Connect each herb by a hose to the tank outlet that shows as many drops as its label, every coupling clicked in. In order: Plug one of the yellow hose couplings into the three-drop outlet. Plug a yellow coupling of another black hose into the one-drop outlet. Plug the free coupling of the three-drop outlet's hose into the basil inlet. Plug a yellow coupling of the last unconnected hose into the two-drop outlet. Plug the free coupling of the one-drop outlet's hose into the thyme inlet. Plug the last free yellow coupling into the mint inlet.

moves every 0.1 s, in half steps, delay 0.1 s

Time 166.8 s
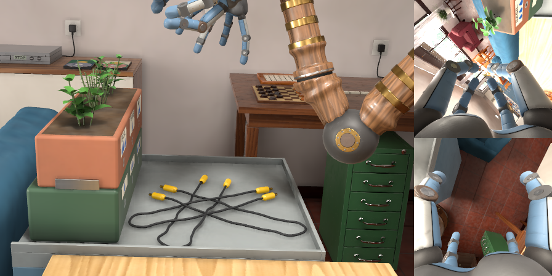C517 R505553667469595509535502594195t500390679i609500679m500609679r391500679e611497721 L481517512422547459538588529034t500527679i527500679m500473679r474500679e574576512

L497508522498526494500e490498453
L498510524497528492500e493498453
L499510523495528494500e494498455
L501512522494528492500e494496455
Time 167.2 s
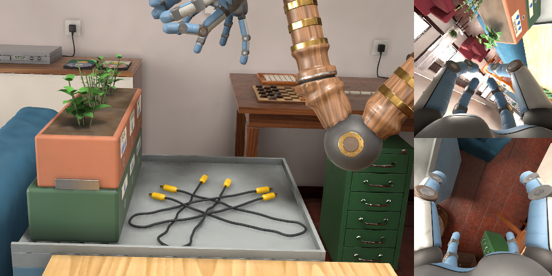C517 R505553667469595509535502594195t500390679i609500679m500609679r391500679e611497721 L480520518418550473547586518034t500527679i527500679m500473679r474500679e573576502

L499512523492528493500e493494453
L501512524492528493500e493492453
L501514524494528492500e493492453
L501512524497528492500e492488452
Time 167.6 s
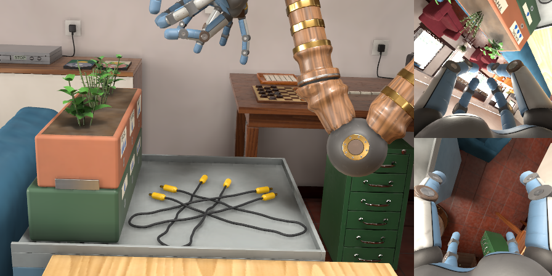C517 R505553667469595509535502594195t500390679i609500679m500609679r391500679e611497721 L480524525417554487554584502034t500527679i527500679m500473679r474500679e572574492

L500512527497526492500e490486453
L502514526497524492500e489484451
L502518523500524490500e489482448
L504520522502522489500e489480448
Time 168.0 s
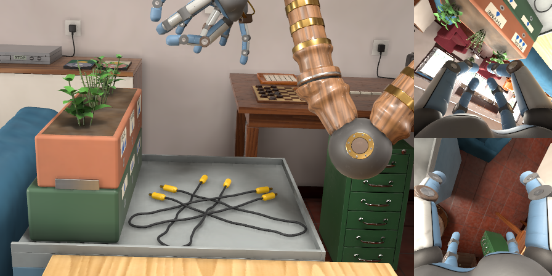C517 R505553667469595509535502594195t500390679i609500679m500609679r391500679e611497721 L480528532419559501558581490034t500527679i527500679m500473679r474500679e570571482

L507522520503520488500e489478448
L509524516505518486500e489476448
L511526512507516485500e491476447
L514528509505514484500e492474449
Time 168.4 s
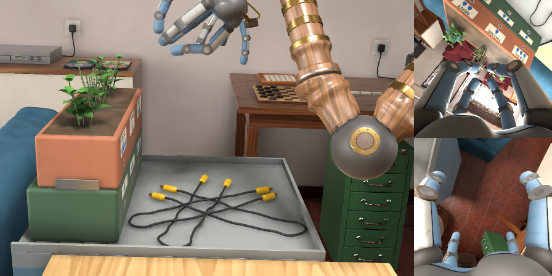C517 R505553667469595509535502594195t500390679i609500679m500609679r391500679e611498721 L482534537426566512564575484034t500527679i527500679m500473679r474500679e569567471

L516530505504512482500e493472450
L517532500506510481500e496472451
L519534496506508481500e499476451
L522534493505506479500e500476453
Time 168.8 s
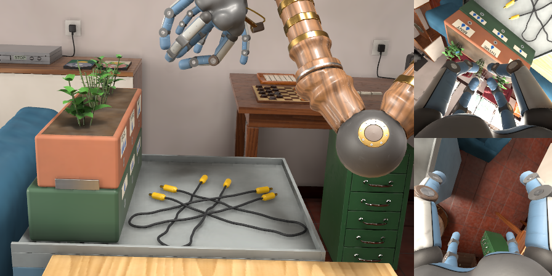C517 R505553667469595509535502594195t500390679i609500679m500609679r391500679e611498721 L486543539437575519573566482034t500527679i527500679m500473679r474500679e568562460

L525534489505504479500e500474456
L526534488503504480500e504476458
L527532485503504480500e503478460
L528532484503502480500e504478462
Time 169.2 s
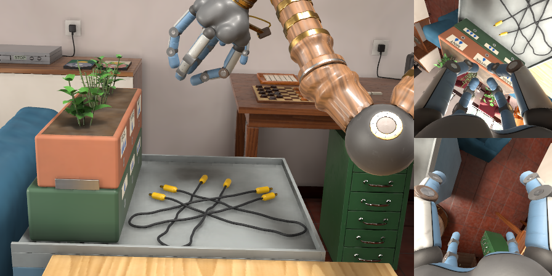C517 R505553667469595509535502594195t500390679i609500679m500609679r391500679e611497721 L492551537449583523581555481034t500527679i527500679m500473679r474500679e570557451

L528532484503500480500e505480466
L527528483503500480500e505480469
L527526483503500480500e505480469
L527526483501500482500e506482471
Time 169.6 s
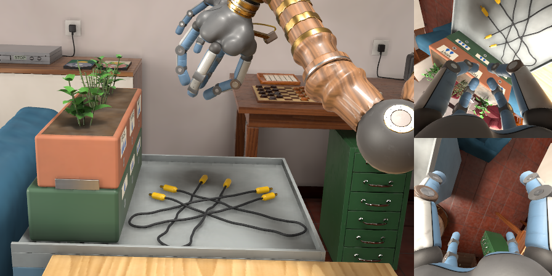C517 R505553667469595509535502594195t500390679i609500679m500609679r391500679e611498721 L498558534461589524588544483034t500527679i527500679m500473679r474500679e571553443

L527524483501500484500e507484475
L524520482501498484500e505484476
L523518483501498484500e505486479
L524518485502498486500e506488481
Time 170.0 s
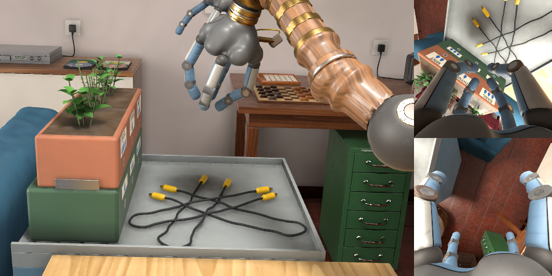C517 R505553667469595509535502594195t500390679i609500679m500609679r391500679e611497721 L504563530471592525593533484034t500527679i527500679m500473679r474500679e574550437

L522516486502498489500e505488484
L518512487500498490500e503488488
L516510488500498490500e503490490
L515508489501498492500e501492492
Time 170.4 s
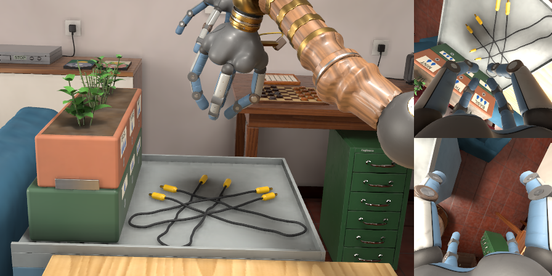C517 R505553667469595509535502594195t500390679i609500679m500609679r391500679e611497721 L508567528478594525595526486034t500527679i527500679m500473679r474500679e575548434

L511508492500498493500e500494493
L510506493501500494500e499494496
L508502497500500497500e499496496
L506500498
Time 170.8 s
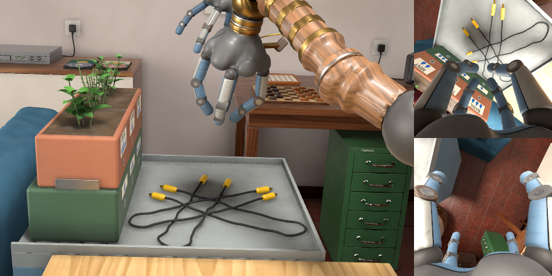C517 R504553667469595509535502594195t500390679i609500679m500609679r391500679e611497721 L510568526482595525597522487034t500527679i527500679m500473679r474500679e576547432

hold
hold
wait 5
L495506506499500498500e487488502
L488514514498502497500e476474501
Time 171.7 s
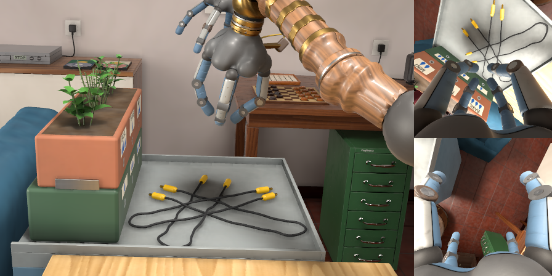C517 R505553667469595509535502594195t500390679i609500679m500609679r391500679e611497721 L509569527482595525597522487034t500527679i527500679m500473679r474500679e575546432

L476528528495502496500e462466508
L465544540492502496500e451476528
L456554552492504496500e445488550
L450560557491506494500
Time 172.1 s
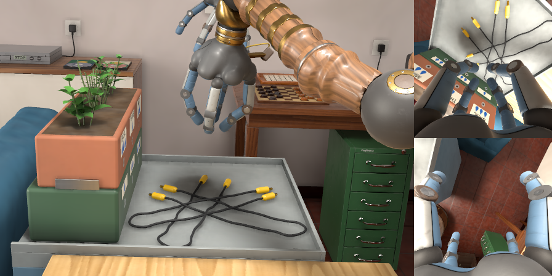C517 R504553667469595509535502594195t500390679i609500679m500609679r391500679e611498721 L502578535486597520597517483034t500527679i527500679m500473679r474500679e565541438

L447564559491506494500
L448566561491506494500
L451564558489504495500
L455562553490504497500e454490576
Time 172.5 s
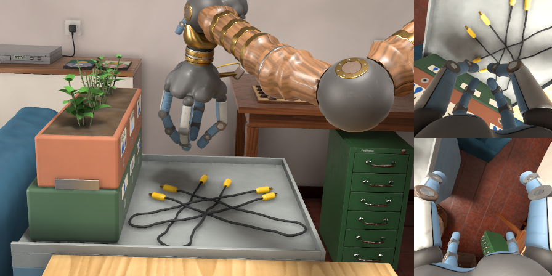C517 R504553667469595509535502594195t500390679i609500679m500609679r391500679e611497721 L490592548493599513597510478034t500527679i527500679m500473679r474500679e553540454

L465558540493504498500
L476550528496502498500
L488536514
L497520502
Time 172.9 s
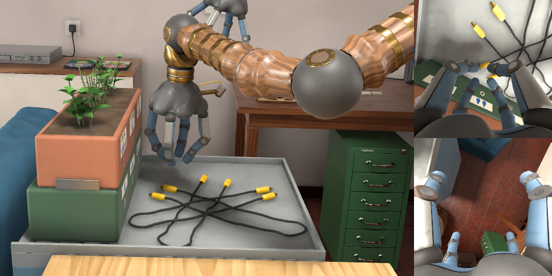C517 R504553667469595509535502594195t500390679i609500679m500609679r391500679e611497721 L484604555496600509597506476034t500527679i527500679m500473679r474500679e549540464

L500508497
hold
hold
L502518499500502500500
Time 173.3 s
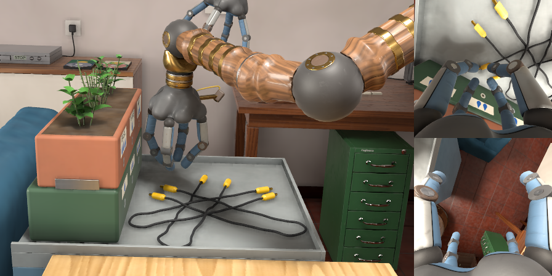C517 R505553667469595509535502594195t500390679i609500679m500609679r391500679e611497721 L484605555495599509597507476034t500527679i527500679m500473679r474500679e549541464

L502536499
L502544499e504512509
L500542497
L500538497
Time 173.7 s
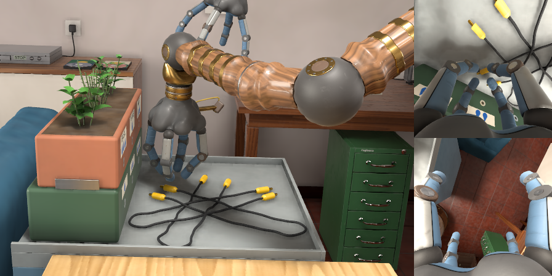C517 R504553667469595509535502594195t500390679i609500679m500609679r391500679e611497721 L484614555496599509597507475034t500527679i527500679m500473679r474500679e551543466

L502534496
L502524499
L498516501
L499510498500502500500
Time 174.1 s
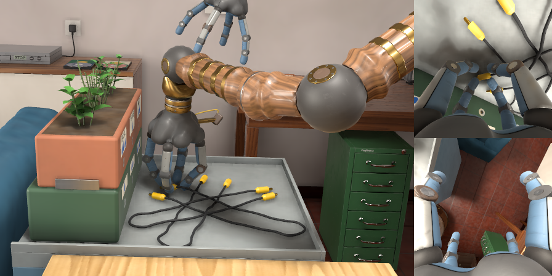C517 R505553667469595509535502594195t500390679i609500679m500609679r391500679e611497721 L483619555495599509597507475034t500527679i527500679m500474678r473500679e552546467

L499504496500508500500
L500502493500520500500
L497500490501530502500t500497500i497500500m500503500r503500500
L498500491505524504500t500495500i495500500m500505500r505500500
